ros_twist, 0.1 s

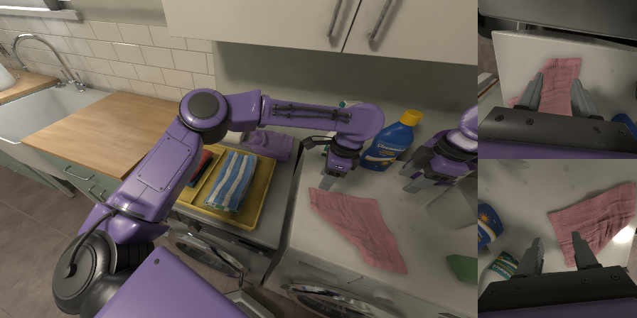R 632 -216 173, 6 5 -100, -98 -20 -7, 48. L 535 -13 146, 0 0 -100, 99 14 0, 46. Base. Head 32 46. Camera 118 42 573, 59 37 -72, 53 -85 0

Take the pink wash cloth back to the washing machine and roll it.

right_twist: {linear: {x: 0.010, y: 0.011, z: -0.143}, angular: {x: -0.02, y: 0.04, z: 0.14}}
right_gripper: {position: 0.048}
left_twist: {linear: {x: 0.055, y: 0.001, z: -0.111}, angular: {x: 0.00, y: 0.00, z: 0.19}}
left_gripper: {position: 0.046}
cmd_vel: {linear: {x: 0.000, y: 0.000}, angular: {z: 0.00}}
head: {pan: 0.00, tilt: 0.00}
